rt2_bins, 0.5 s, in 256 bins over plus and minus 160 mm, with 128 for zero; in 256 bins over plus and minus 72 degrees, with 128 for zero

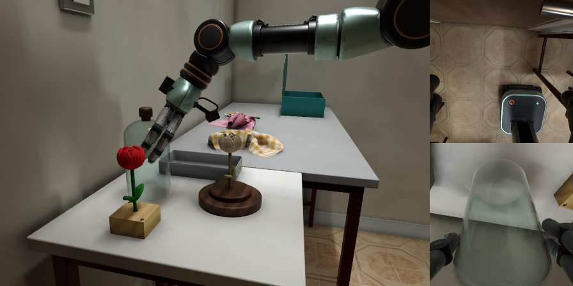R 653 -302 904, 51 19 -84, -34 94 0, 89, tips 0 -54 145, 12 51 147, -12 53 147. L 657 237 1044, 0 0 -100, 0 -100 0, 126, tips 0 75 145, 12 -74 147, -12 -74 147. Camera 394 243 1073, 22 -94 -27, -97 -23 2

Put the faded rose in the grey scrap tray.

0 109 123 153 128 127 126 39 128 123 128 128 134 128 128 133 128 128 128 128 128 128 128 0 128 128 128 128 128 128 128 128 128
